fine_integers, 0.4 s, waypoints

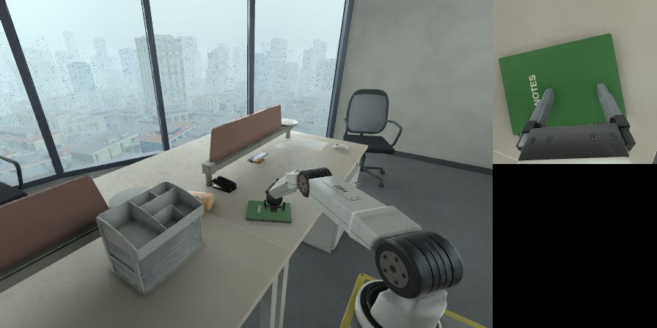R 616 -481 37, 23 -51 -83, -91 -40 0, 68. Camera 163 404 729, 52 -74 -43, -82 -57 0
61586,-48058,3698,22899,-14909,7003,6800

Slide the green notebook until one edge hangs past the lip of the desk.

61602,-48066,2605,22910,-14897,7001,6800
